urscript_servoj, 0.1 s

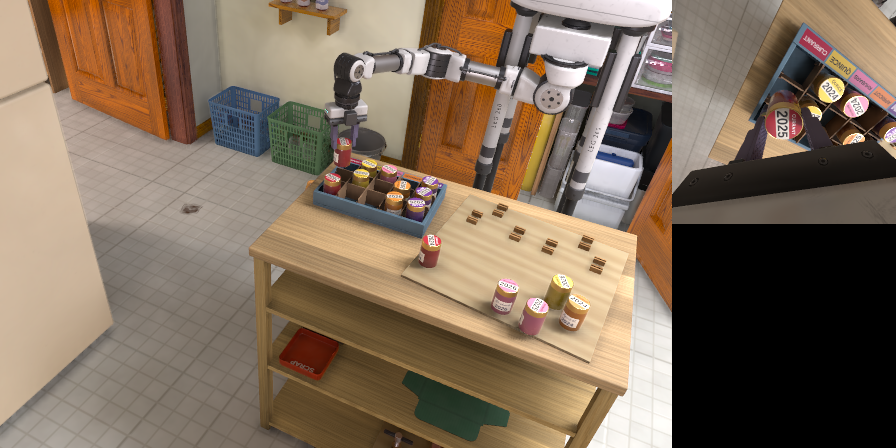R joints 89 93 -81 71 90 -99 -63, 612 -498 1009, 0 0 -100, -72 69 0, 47. Torso joints 667. Base. Camera 1907 52 1783, -73 -31 -60, -43 90 6
servoj([1.5486, 1.6284, -1.4166, 1.2407, 1.5762, -1.7331, -1.1062])
rq_move(146)
set_torso([0.667])
set_base([0.000, 0.000, 0.0000])

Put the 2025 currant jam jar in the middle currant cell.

servoj([1.5506, 1.6200, -1.4203, 1.2469, 1.5709, -1.7265, -1.1025])
rq_move(169)
